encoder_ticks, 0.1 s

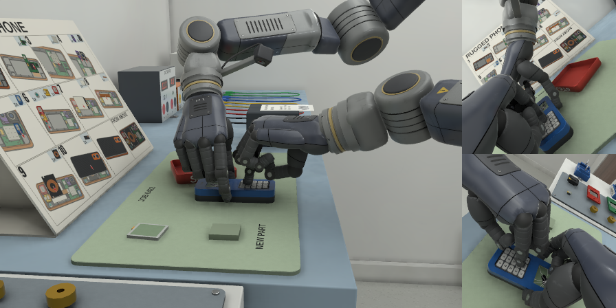R joints 20 49 -65 57 82 -80 -66, 469 -35 21, -21 -2 -98, -8 100 0, 27, tips 16 17 124, 17 75 125, 6 43 71, -10 40 63, -21 39 57. L joints -31 -7 -18 95 -61 -42 68, 433 -34 34, 51 -10 -85, -84 15 -52, 0, tips 21 -44 81, 17 -50 125, 6 -43 75, -10 -40 66, -22 -39 60. Torso joints 678. Base. Camera 334 584 243, 20 -94 -26, -98 -20 -2
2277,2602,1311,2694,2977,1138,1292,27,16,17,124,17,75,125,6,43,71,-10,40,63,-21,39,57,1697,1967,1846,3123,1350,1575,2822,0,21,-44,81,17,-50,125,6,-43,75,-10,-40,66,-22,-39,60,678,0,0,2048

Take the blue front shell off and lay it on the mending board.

2276,2606,1313,2697,2979,1133,1295,12,21,66,103,23,26,101,6,43,69,-10,40,60,-20,39,55,1698,1971,1847,3105,1356,1577,2823,0,21,-44,81,18,-45,123,6,-44,75,-10,-40,66,-22,-39,60,677,0,0,2048
